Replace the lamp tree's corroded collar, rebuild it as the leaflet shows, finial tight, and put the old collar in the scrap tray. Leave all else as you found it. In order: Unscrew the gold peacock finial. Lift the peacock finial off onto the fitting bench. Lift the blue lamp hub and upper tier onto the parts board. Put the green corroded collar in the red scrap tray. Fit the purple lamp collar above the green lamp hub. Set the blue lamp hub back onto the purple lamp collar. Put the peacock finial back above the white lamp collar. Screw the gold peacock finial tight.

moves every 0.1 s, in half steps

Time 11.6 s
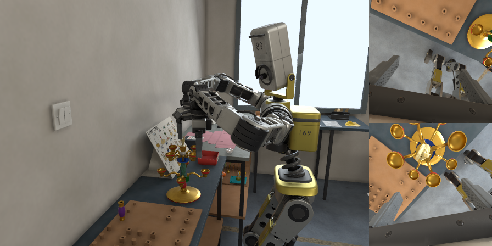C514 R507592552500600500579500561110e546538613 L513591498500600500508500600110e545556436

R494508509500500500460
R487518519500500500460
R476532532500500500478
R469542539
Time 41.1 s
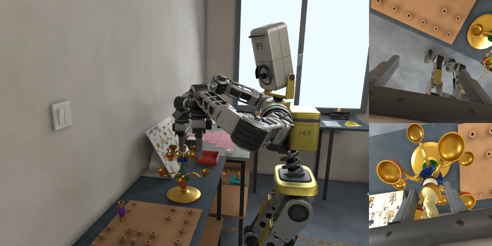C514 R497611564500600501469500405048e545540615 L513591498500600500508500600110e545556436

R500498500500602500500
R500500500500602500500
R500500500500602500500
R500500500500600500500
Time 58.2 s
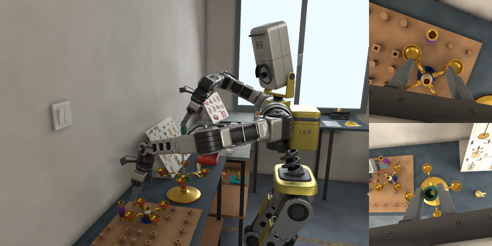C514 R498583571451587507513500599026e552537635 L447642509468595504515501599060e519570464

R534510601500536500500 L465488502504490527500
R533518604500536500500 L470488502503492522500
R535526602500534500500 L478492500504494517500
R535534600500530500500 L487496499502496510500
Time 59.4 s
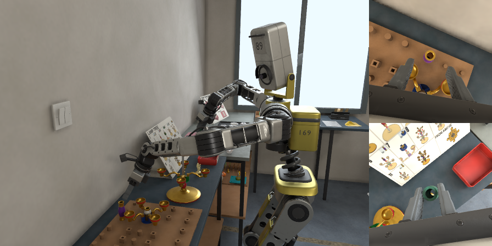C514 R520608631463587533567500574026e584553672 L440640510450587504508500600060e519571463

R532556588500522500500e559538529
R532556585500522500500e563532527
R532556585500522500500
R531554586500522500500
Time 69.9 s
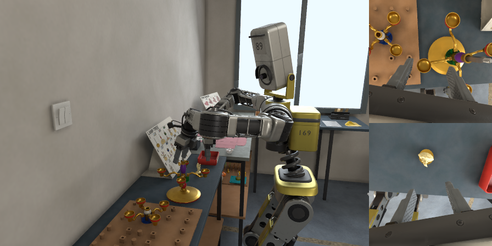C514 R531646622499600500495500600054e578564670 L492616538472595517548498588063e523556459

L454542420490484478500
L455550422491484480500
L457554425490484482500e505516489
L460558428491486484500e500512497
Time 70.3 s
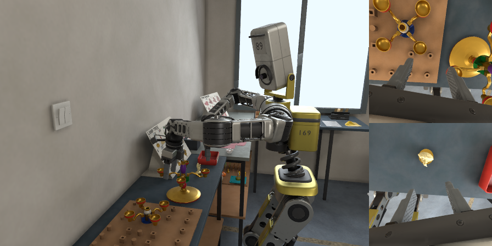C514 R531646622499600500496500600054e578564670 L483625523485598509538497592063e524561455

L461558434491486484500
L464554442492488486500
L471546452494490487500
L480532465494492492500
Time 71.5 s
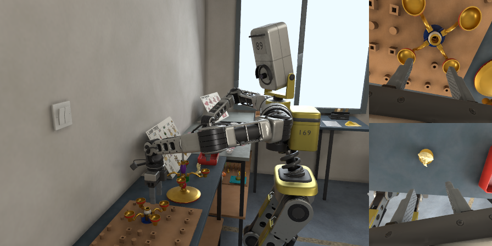C514 R531646622499600500496500600054e578564670 L469644506500600500525500597063e521567459

L456540514498502501500
L459544511
L468544510
L480544507500500500500
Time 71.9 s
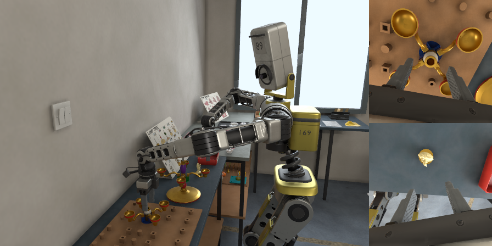C514 R531646622499600500496500600054e578564670 L462653508500600500526500597063e517573469

L490544502
L496544501
L498542501e498516514
L500536500
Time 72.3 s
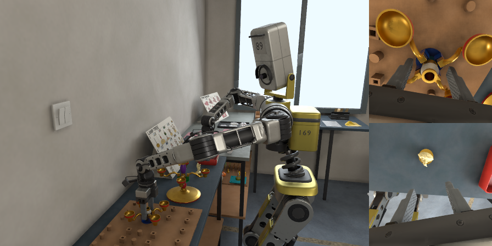C514 R531646622499600500496500600054e578564670 L460664509500600500526500597063e515578473

L499528498
L500516497
L500504500
hold
hold
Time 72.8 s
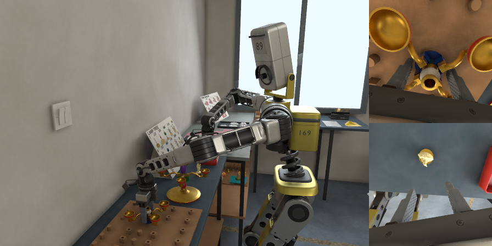C514 R531646622499600500496500600054e578564670 L460666509500600500526500597063e515580474

L500500500500500500460
L500500500500500500460
L500500500500500500460
L500500500500500500490
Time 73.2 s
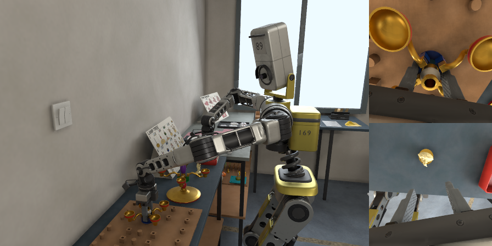C514 R531646622499600500496500600054e578564670 L460666509500600500526500597040e515580474

L500492500500500500490
L500476500500500500490
L498448501
L498422501
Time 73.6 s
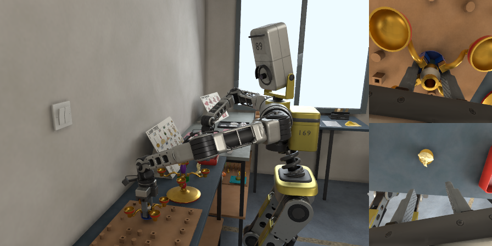C514 R531646622499600500496500600054e578564670 L460660508500600499526501597039e516578473

Re499500498 L501402502e504450478
R500500500e500498500 L501390502e505444479
Re499502498 L504388509e504444485
L510390518e506452488
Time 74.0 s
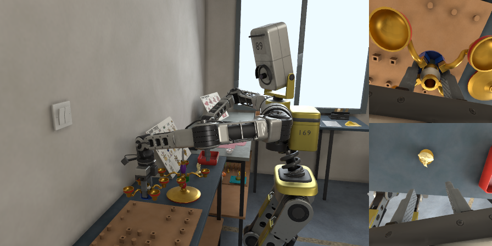C514 R531646622499600500496500600054e578564670 L461637510500600499526501597039e517567468

L520396532500498500500e503452498
L530404547500494500500
L541414562500494500500
L544424570500492500500
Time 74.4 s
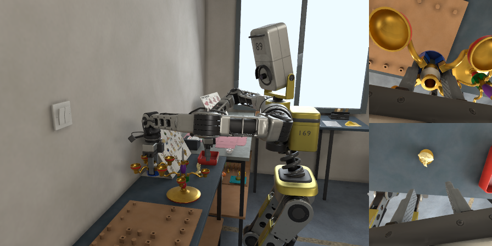C514 R531646622499600500496500600054e578564670 L468617521500600499522501598039e518557468

L547430574500492500500
L550434575502494499500e495464531
L552440578502494499500e494466536
L554452584500492500500e492470545
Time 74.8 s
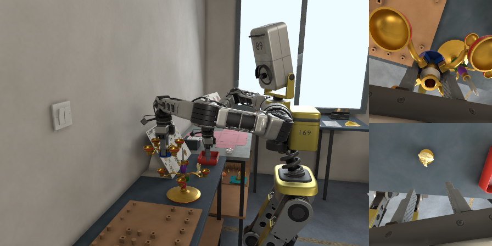C514 R531646622499600500496500600054e578564670 L479604538500600500516500599039e517550475

L556470588500492500500e491476553
L559486591500492500500e491482557
L557496585500492500500e492488559
L551500577502494499500e495490555
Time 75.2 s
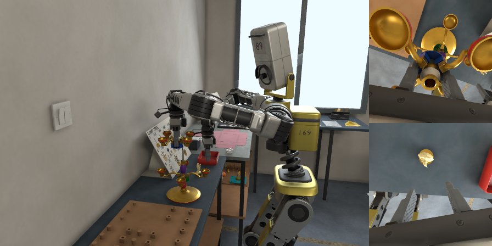C514 R531646622499600500496500600054e578564670 L492602557500600499510501599039e515546487

L540500560503496500500
L527500542
L516498523500498500500
hold
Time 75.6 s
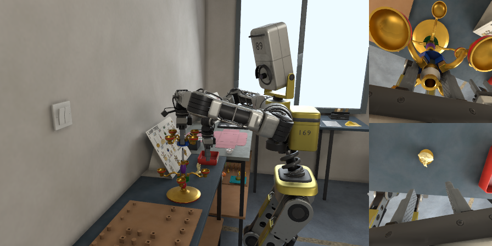C514 R531646622499600500496500600054e578564670 L497603565500600499508501600039e514545495

L501496502
hold
hold
R492510499 L499504498
R480522499500500497500 L499514498
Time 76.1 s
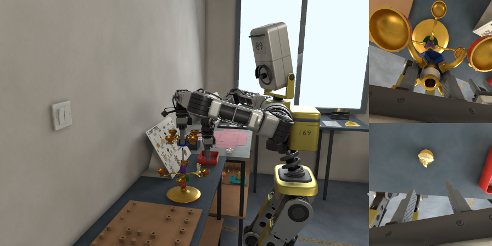C514 R530647622499600500496500600054e577564670 L497604565500600500508500600039e514546495

R467534498 L499520498502502499500
R461544496 L500520500
R462548497 L502520499500500500500
R470546499 L502520499
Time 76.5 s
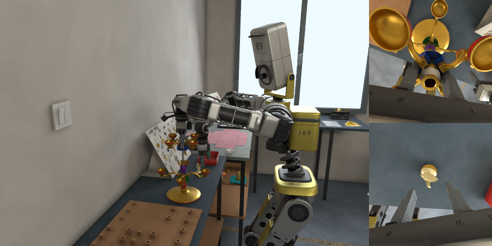C514 R522656622501600500496500600054e570569665 L497609564500600500509500600039e513548494

R479542498 L500524500
R487538499 L500528500
R493538500 L500534500e497512502
R497538500 L500538500e497514502
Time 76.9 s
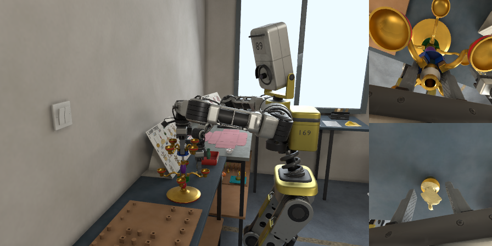C514 R519665621501600500496500600054e566574662 L497616564500600500509500600039e512552495

R500534500 L500532500e497514502
R501526502 L500524500e498510501
R500514500 L500516500e498508501
L500512500e498508501
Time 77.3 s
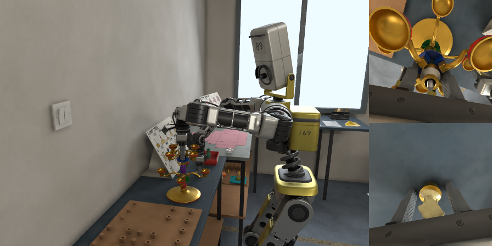C514 R519671622501600500496500600054e565577661 L497623564500600500509500600039e512555495

L500506500e500500500
hold
hold
L500496500
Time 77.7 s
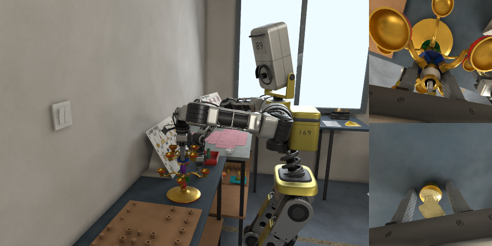C514 R519671621500600500496500600054e565577661 L497623564500600500509500600039e512554495

hold
hold
hold
R500500500500500500460 L500500500500500500523
R500500500500500500460
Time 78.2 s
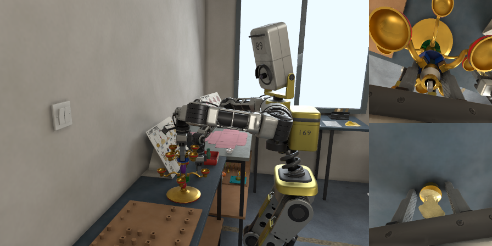C514 R519671621501600500496500600039e565577661 L497623564500600500509500600045e512554495

R500500500500500500461
L500502500
hold
R500488500 L500492500
R500472500500498500500 L502480499
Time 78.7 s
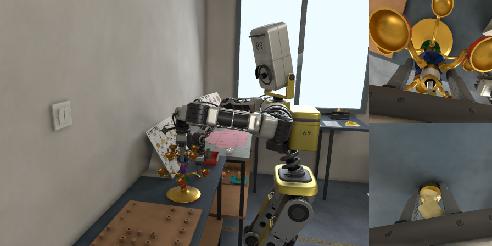C514 R519670621501600500496500600034e565577661 L497623564500600500509500600062e512554495

R500448500500496500500 L502458499
R499428498500496500500 L500436500
R498410497500496500500 L501418494
R495400489500494500500 L504410485e514452485
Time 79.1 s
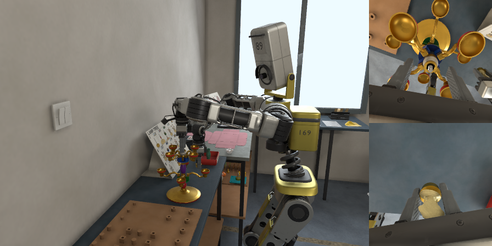C514 R519658621500600500493500600034e568570664 L497612564500600500509500600062e513549494

R492398479499488498500 L511426456e516460457
R489402466499484498500 L519454426e518480424
R484406455502482499500 L522476406e522492409
R480408450502482499500 L523484401
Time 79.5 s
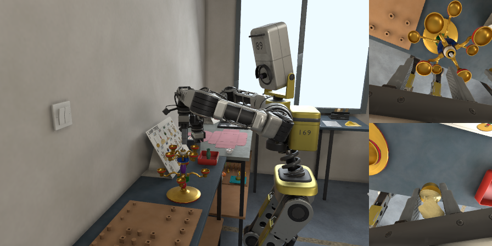C514 R516633614500600500482500598034e567560662 L501598550500600500509500600062e517543479

R479410449500482500500 L523488401
R481410448500482500500 L525488402
R479416442500480500500e469458456 L525488402
R476424434500480500500e466460448 L525488400
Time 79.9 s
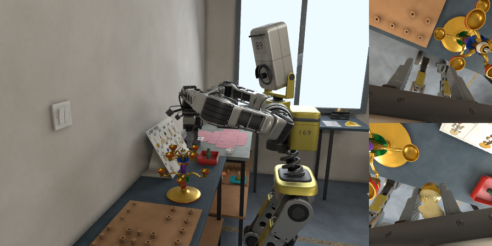C514 R512614603501600500467500595034e560551654 L506595528500600500509500600062e526545459

R471440423500480500500e461470437 L525488400
R467460411500482500500e456482426 L525488402
R465480405498484501500e453494418 L523488414
R464498403498484501500e455502414 L519490426
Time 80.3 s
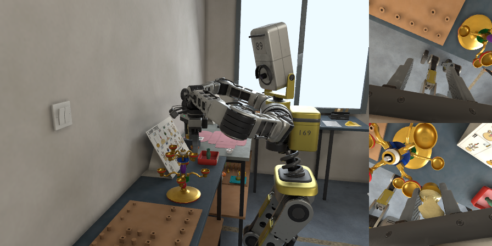C514 R504604584501600500455500589034e551546638 L511592507500600501509499600062e539551442

R467506411498486501500 L513494445
R471508423500490500500 L508496463
R478506444500492500500 L505498479
R486504463500494503500
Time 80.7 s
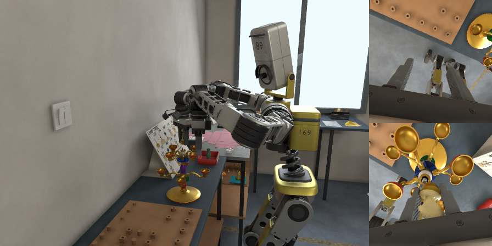C514 R498605568502600500448501585034e544548622 L513591498500600500509500600062e545554436

R492502481
hold
hold
hold
R501506502
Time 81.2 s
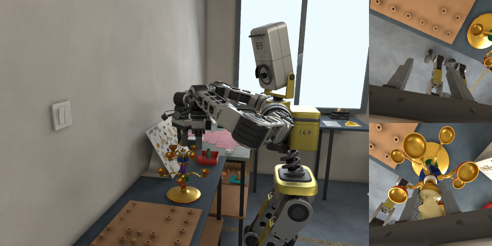C514 R497606564500600500446500584034e543549620 L513591498500600500509500600062e545554436

R503512500
R503516500
R500514500
R500514500
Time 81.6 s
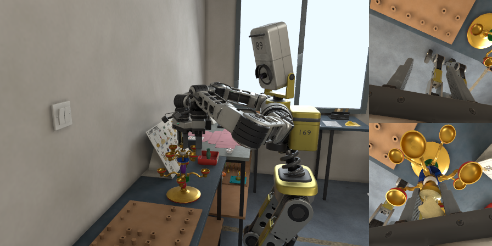C514 R497609564500600500446500584034e543550620 L513591498500600500509500600062e545554436

R500512500500506500500
R500506500500544500500
R500500500500586500500
R500500500500604500500
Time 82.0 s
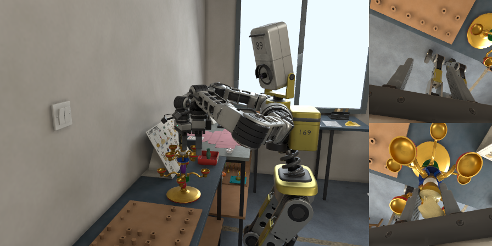C514 R497610564500600500477500597034e543550620 L513591498500600500509500600062e545554436

R500500500500606500500e504482495
R500500500500606500500
R500500500500606500500
R500500500500606500500
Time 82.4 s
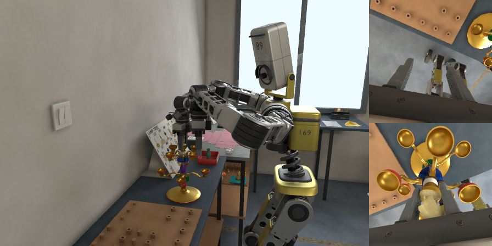C514 R497610564500600500554500584034e543547619 L513591498500600500509500600062e545554436

R500500500500606500500
R500500500500606500500
R500500500500606500500e505478489
R500500500502606499500
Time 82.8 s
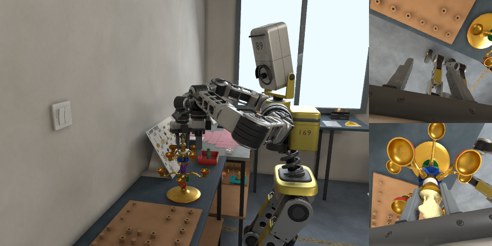C514 R497610564500600499598500519034e544544618 L513591498500600500509500600062e545554436

R500500500502606499500
R501500502502606499500
R501500502502606499500
R501500502502606499500
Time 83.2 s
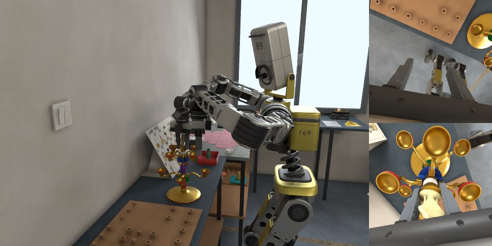C514 R497611564500600499587500451034e545540616 L513591498500600500509500600062e545554436

R501500502502608499500e506478484
R500500500502608499500
R500500500502606499500 L500500500
R500500500500606500500
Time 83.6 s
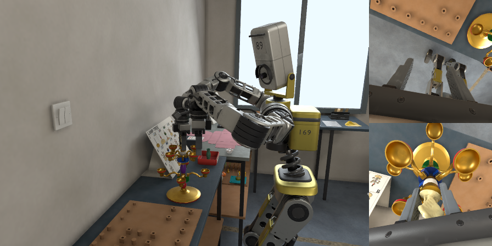C514 R497611564500600500514500401034e547536613 L513591498500600500509500600062e545554436

R500500500502606499500
R500500500502606499500e512478479
R500500500502606499500e508488487
R500500500502606499500
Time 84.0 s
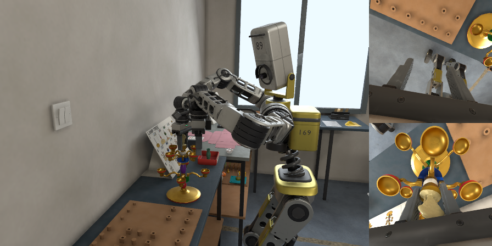C514 R497611564500600500438500421034e548532610 L513591498500600500509500600062e545554436

R500498500502606499500e502498499
R500498500502606499500e498504504
R500498500502606499500
R500498500502606499500e506490488
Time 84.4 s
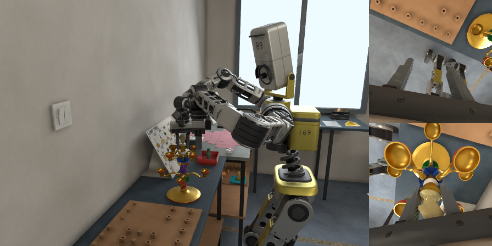C514 R497611564500600500400500490034e549531609 L513591498500600500509500600062e545554436

R500498500502600499500
R500498500502562499500
hold
hold
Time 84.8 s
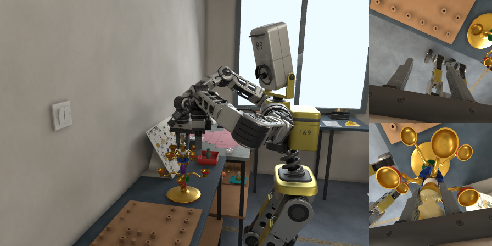C514 R497611564500600500407500537034e549530607 L513591498500600500509500600062e545554436

hold
R500500500500500500514
hold
R500500500
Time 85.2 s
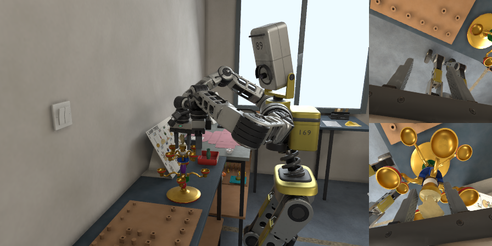C514 R497611564500600500407500537048e550530607 L513591498500600500509500600062e545554436

hold
R502500499499476498500
R502500499499432498500
R500500503500402500500
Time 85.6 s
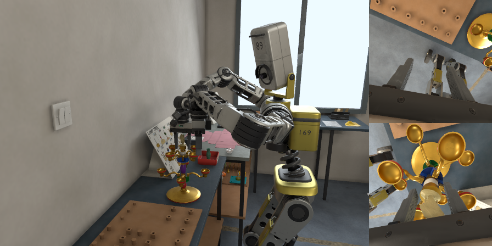C514 R497610564501600500401501514048e549531608 L513591498500600500509500600062e545554436

R500502500500392500500
R500502500500392500500
R500500500500392500500
R500500500500392500500
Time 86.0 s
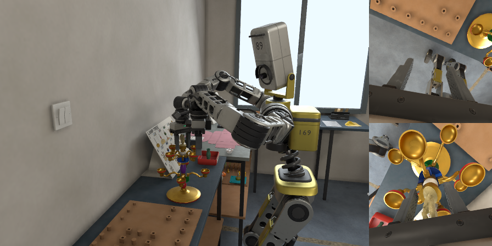C514 R497611564501600500422500437048e547536613 L513591498500600500509500600062e545554436

R500500500498392501500
R500500500498392501500
R501500502500392500500
R500500500500390500500e495514506
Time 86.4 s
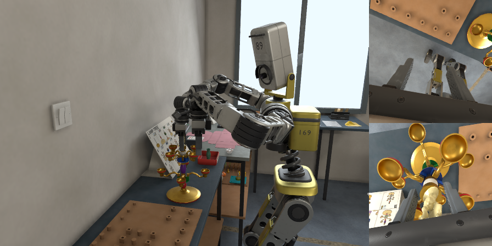C514 R497610564500600500494500400048e545540616 L513591498500600500509500600062e545554436

R500502500500390500500
R500500500500392500500
R500500500500392500500
R500500500498392501500
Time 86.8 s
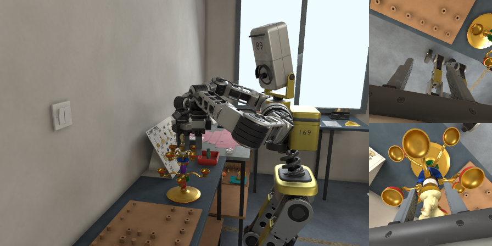C514 R497610564500600500569500428048e544544618 L513591498500600500509500600062e545554436

R500500500500392500500
R500500500500392500500
R500502500500392500500
R500500500500392500500e497512502
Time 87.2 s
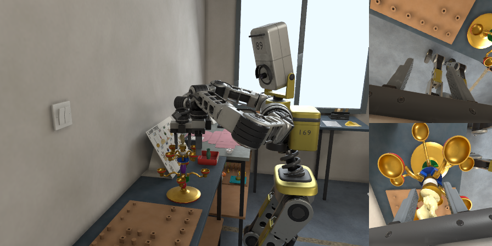C514 R497611564500600500600500502048e543548620 L513591498500600500509500600062e545554436

R500500500499392498500
R500500500500390500500
R500500500500390500500
R500500500500392500500
